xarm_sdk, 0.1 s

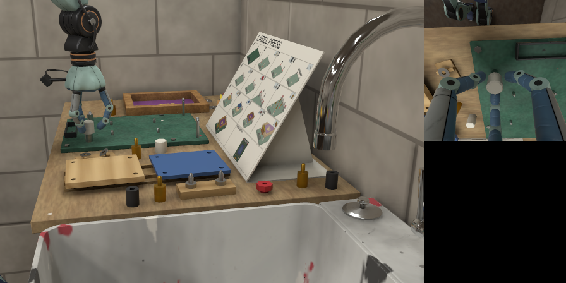R 238 209 56, 0 0 -100, 34 94 0, 38, tips 0 -27 147, 23 14 146, -23 13 147. Base. Camera 543 -974 391, 0 95 -30, 100 0 1
arm.set_servo_cartesian([237.6, 209.4, 55.6, 179.8, 0.2, 160.3])
arm.set_gripper_position(224)
arm.move_thumb(0.0, -26.7, 146.6)
arm.move_index(23.2, 13.5, 146.2)
arm.move_middle(-23.3, 13.2, 146.7)
base.move(0.0, 0.0, 0.0)

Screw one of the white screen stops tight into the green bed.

arm.set_servo_cartesian([237.5, 209.4, 55.7, 179.8, 0.2, 160.3])
arm.set_gripper_position(175)
arm.move_thumb(0.0, -21.7, 146.7)
arm.move_index(20.2, 11.5, 146.2)
arm.move_middle(-18.3, 11.2, 146.7)
